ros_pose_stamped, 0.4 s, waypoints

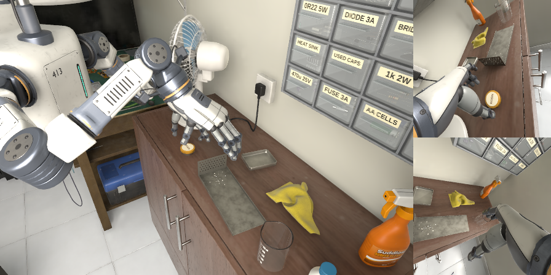R 527 -107 245, 0 0 -100, 100 0 0, 96, tips 15 -12 123, 21 106 124, 4 106 125, -13 107 122, -28 104 102. L 386 137 71, 3 -2 -100, -98 18 -4, 96, tips 15 4 125, 21 -127 109, 4 -89 125, -12 -90 121, -27 -89 109. Camera 651 -575 617, -22 78 -59, 96 26 -1
right_pose: {position: {x: 0.5275, y: -0.1072, z: 0.2448}, orientation: {x: -0.707, y: -0.707, z: 0.000, w: 0.001}}
right_gripper: {position: 0.0960}
right_thumb: {thumb_x: 0.0149, thumb_y: -0.0120, thumb_z: 0.1231}
right_index: {index_x: 0.0211, index_y: 0.1056, index_z: 0.1242}
right_middle: {middle_x: 0.0039, middle_y: 0.1063, middle_z: 0.1253}
right_ring: {ring_x: -0.0126, ring_y: 0.1067, ring_z: 0.1216}
right_little: {little_x: -0.0282, little_y: 0.1044, little_z: 0.1022}
left_pose: {position: {x: 0.3864, y: 0.1367, z: 0.0713}, orientation: {x: -0.641, y: 0.768, z: -0.016, w: 0.008}}
left_gripper: {position: 0.0960}
left_thumb: {thumb_x: 0.0152, thumb_y: 0.0038, thumb_z: 0.1246}
left_index: {index_x: 0.0210, index_y: -0.1268, index_z: 0.1095}
left_middle: {middle_x: 0.0041, middle_y: -0.0887, middle_z: 0.1252}
left_ring: {ring_x: -0.0122, ring_y: -0.0895, ring_z: 0.1214}
left_little: {little_x: -0.0275, little_y: -0.0892, little_z: 0.1088}

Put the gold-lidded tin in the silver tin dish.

right_pose: {position: {x: 0.5275, y: -0.1072, z: 0.2448}, orientation: {x: -0.707, y: -0.707, z: 0.000, w: 0.000}}
left_pose: {position: {x: 0.3844, y: 0.1381, z: 0.0702}, orientation: {x: -0.639, y: 0.769, z: -0.015, w: 0.006}}
left_gripper: {position: 0.0834}
left_thumb: {thumb_x: 0.0152, thumb_y: -0.0050, thumb_z: 0.1246}
left_index: {index_x: 0.0210, index_y: -0.1228, index_z: 0.1135}
left_middle: {middle_x: 0.0041, middle_y: -0.0860, middle_z: 0.1253}
left_ring: {ring_x: -0.0122, ring_y: -0.0874, ring_z: 0.1218}
left_little: {little_x: -0.0275, little_y: -0.0897, little_z: 0.1093}
